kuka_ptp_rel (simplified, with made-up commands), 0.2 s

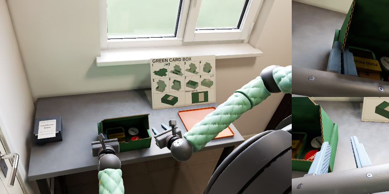R joints 56 31 -111 111 -21 -94 103, 657 -63 135, 93 -14 -35, -8 -98 19, 38. L joints -2 16 -17 99 1 -14 14, 763 172 101, 94 -26 -22, -27 -96 0, 2. Torso joints 926. Base. Camera 60 447 926, 64 -45 -62, -51 -85 9

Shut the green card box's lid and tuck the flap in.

R: PTP_REL {A1 3.69, A2 2.45, A3 -2.03, A4 3.63, A5 4.79, A6 3.58, A7 -5.81}
L: GRIP(0.0)
